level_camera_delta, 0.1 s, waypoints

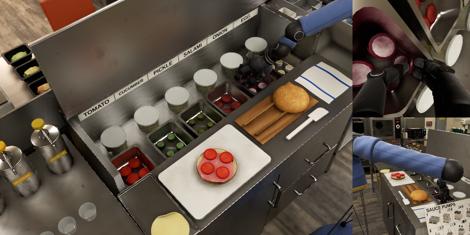R 244 1320 1321, -58 80 13, -78 -60 18, 10, tips 0 -17 176, 15 16 178, -15 15 178. Base. Camera 1369, -5 77 64, 100 7 0

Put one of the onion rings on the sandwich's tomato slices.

R498502501499502493499t500500500i500500500m500500500 B500500500
